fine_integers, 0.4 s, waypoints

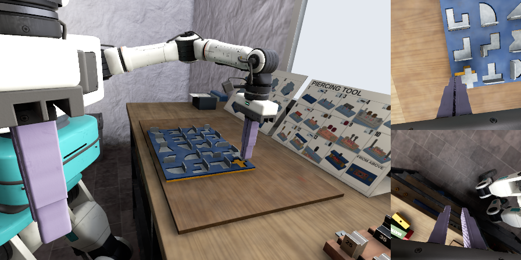R 330 -275 181, 0 0 -100, -82 57 0, 24. L 557 169 66, 0 0 -100, -51 86 0, 1. Base. Camera 492 -420 350, -14 92 -36, 98 18 8
32999,-27505,18055,-14575,27794,-47,2444,55700,16930,6602,-8292,30241,45,142,0,0,0

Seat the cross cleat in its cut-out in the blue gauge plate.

32996,-27516,18057,-14573,27794,-44,2444,55708,17005,6079,-8218,30262,44,42,0,0,1
